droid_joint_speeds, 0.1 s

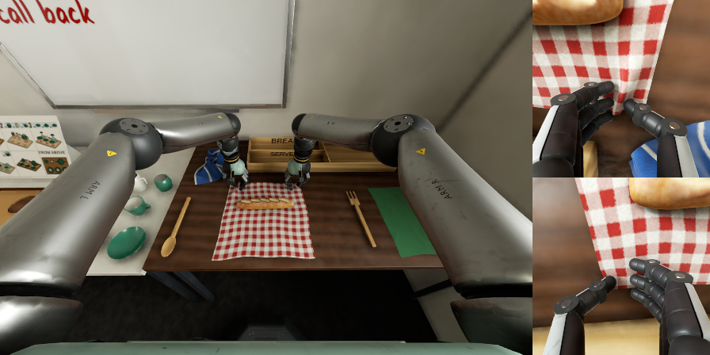R joints 96 8 -125 53 -63 26 49, 673 -131 17, 0 3 -100, -1 100 3, 17, tips 0 -16 143, 23 19 146, 0 19 145, -23 19 146. L joints 94 8 -121 52 -66 23 47, 673 131 16, 0 -3 -100, 0 100 -3, 12, tips 0 12 141, 23 -18 145, 0 -17 145, -23 -17 145. Torso joints 687. Base. Head 0 46. Camera 137 0 615, 69 0 -72, 0 -100 0

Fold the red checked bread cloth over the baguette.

[0.00, 0.00, 0.00, 0.01, 0.00, 0.00, 0.00, 0.97, 0.000, -0.013, 0.006, 0.000, 0.000, 0.000, 0.000, 0.000, 0.000, 0.000, 0.000, 0.000, 0.00, 0.00, 0.00, 0.01, 0.00, 0.00, 0.00, 1.00, 0.000, -0.016, 0.004, 0.000, 0.014, -0.004, 0.000, 0.020, -0.004, 0.000, 0.014, -0.004, 0.000, 0.000, 0.000, 0.00, 0.00, 0.00]
